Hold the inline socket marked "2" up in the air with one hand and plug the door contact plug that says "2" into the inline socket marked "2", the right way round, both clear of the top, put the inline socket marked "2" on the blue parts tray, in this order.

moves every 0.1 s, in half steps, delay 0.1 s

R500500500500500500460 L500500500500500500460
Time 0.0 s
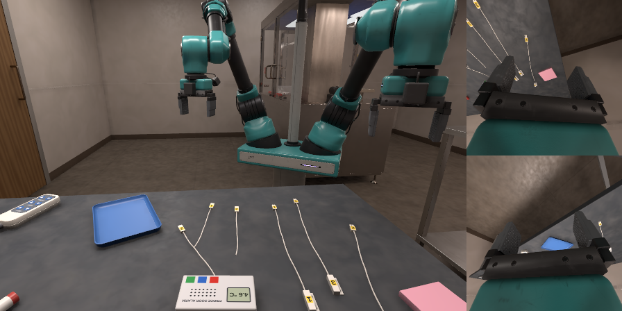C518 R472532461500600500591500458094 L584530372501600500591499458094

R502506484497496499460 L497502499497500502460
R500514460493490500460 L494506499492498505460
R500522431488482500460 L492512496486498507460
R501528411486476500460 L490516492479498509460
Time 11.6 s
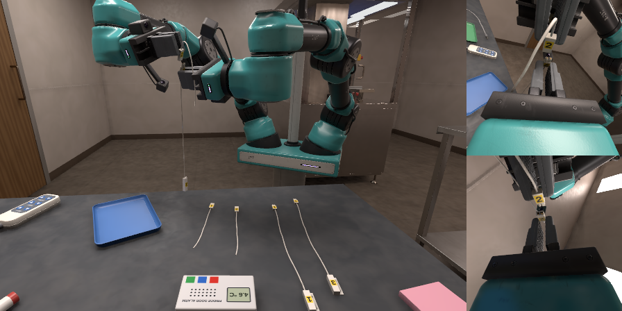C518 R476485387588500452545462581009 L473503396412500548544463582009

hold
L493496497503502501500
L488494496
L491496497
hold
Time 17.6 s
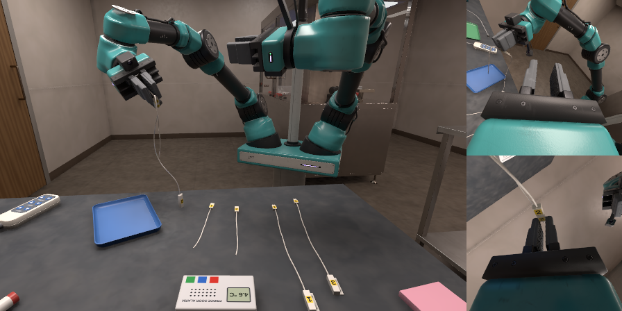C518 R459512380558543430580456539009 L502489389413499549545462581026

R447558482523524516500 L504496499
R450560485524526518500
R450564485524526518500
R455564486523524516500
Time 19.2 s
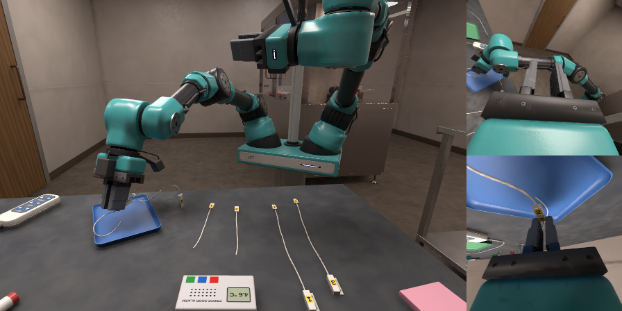C518 R439570370485591462591498459009 L502488389413499549545462581026

R505530497
R502516499
hold
hold
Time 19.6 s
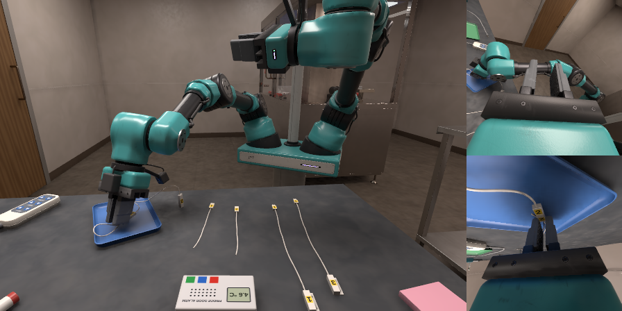C518 R440576369483592464591500458009 L502488389413499549545462581026

hold
R500502500
R500504500
R500506500
R500508500
R500510500
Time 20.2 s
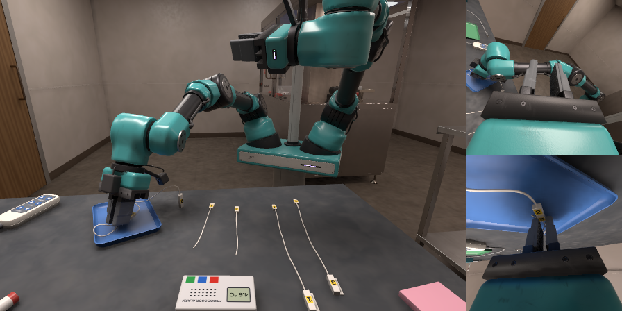C518 R440577369483592464591500458009 L502488389413499549545462581026

R500510500
R500500500
hold
hold
hold
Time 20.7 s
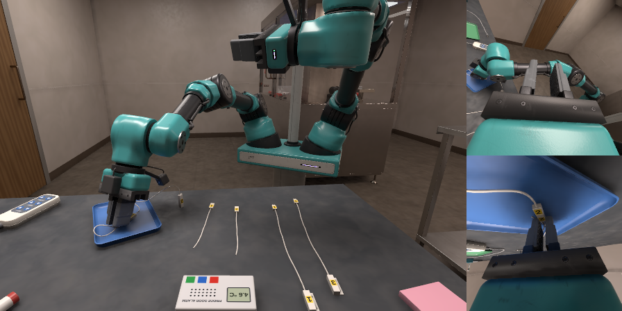C518 R440577369483592464591500458009 L502488389413499549545462581026

hold
hold
R500500500500500500513
hold
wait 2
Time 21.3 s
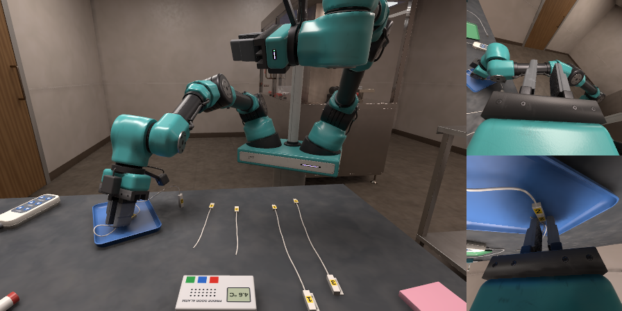C518 R440578369483592464591500458021 L502488389413499549545462581026

hold
hold
R500476500
R501448502
R506424513
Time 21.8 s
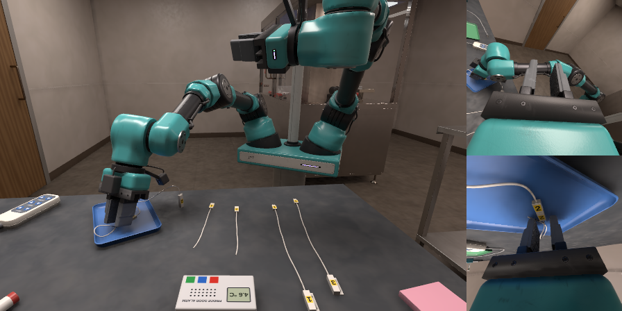C518 R440574369483592464591500458022 L502488389413499549545462581026

R511414524
R514406532
R518416534
R514436529
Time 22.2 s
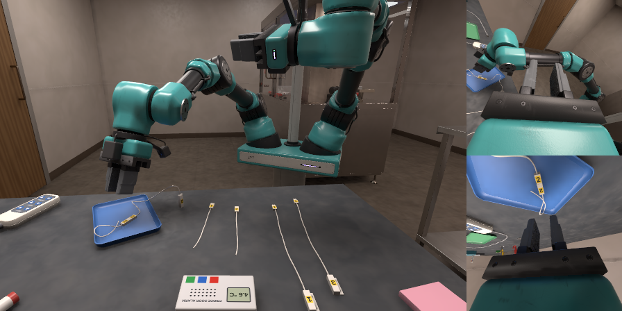C518 R442555375483592464591500458022 L502488389413499549545462581026

R508460519
R504480509
R502494503
hold
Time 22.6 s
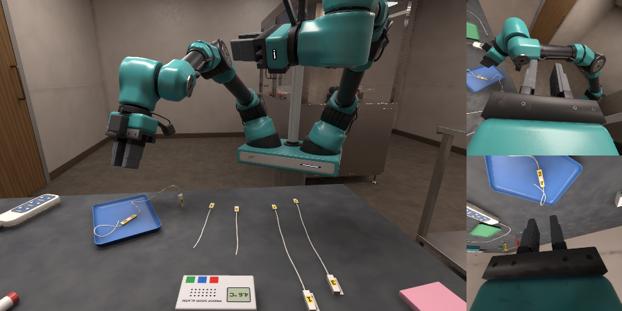C518 R444548378483592464591500458022 L502488389413499549545462581026

hold
hold
hold
hold
